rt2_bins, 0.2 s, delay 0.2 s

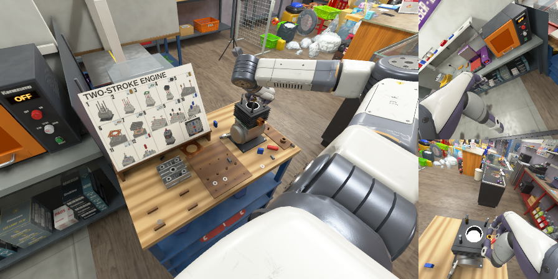R 420 -602 258, 33 -16 -93, -45 -89 0, 1, tips 18 34 106, 19 56 108, 7 45 63, -10 42 56, -22 42 51. L 394 467 515, 0 0 -100, -100 0 0, 96, tips 15 12 123, 21 -106 124, 4 -106 125, -13 -107 122, -28 -104 102. Base. Head -44 47. Camera 107 -56 686, 49 -48 -73, -70 -72 0

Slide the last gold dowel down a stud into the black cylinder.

0 128 128 125 131 133 128 255 128 128 128 128 128 128 128 128 128 128 128 128 128 128 128 128 128 128 128 128 128 0 128 128 128 128 128 128 128 128 128 128 128 128 128 128 128 128 128 128 128 128
